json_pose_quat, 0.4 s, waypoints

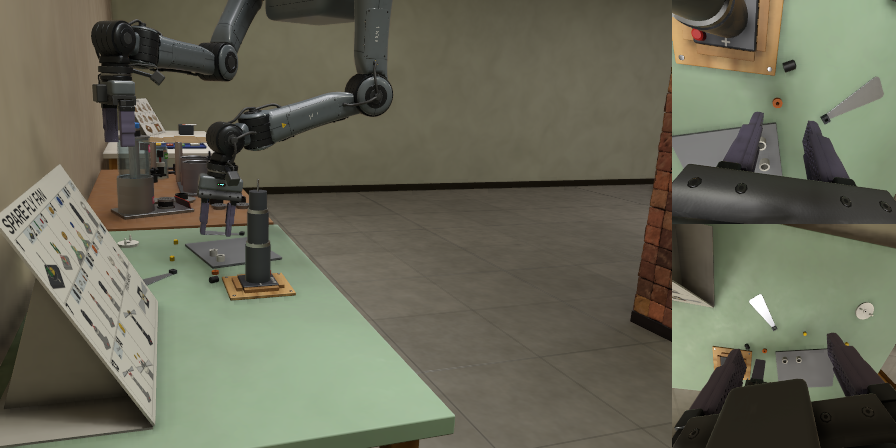R 541 22 309, 0 0 -100, 0 -100 0, 94. L 368 127 108, 12 -2 -99, 92 -38 12, 46. Base. Camera 959 1319 438, -60 -76 -23, -79 61 3
{"right": {"position": [0.541, 0.022, 0.309], "rotation": [0.000, 1.000, 0.000, 0.000], "gripper": 0.094}, "left": {"position": [0.368, 0.127, 0.108], "rotation": [0.043, 0.830, 0.555, 0.043], "gripper": 0.046}, "base": [0.000, 0.000, 0.000]}

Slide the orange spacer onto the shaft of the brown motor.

{"right": {"position": [0.541, 0.022, 0.310]}, "left": {"position": [0.368, 0.123, 0.052], "rotation": [0.001, 0.820, 0.573, -0.001]}}
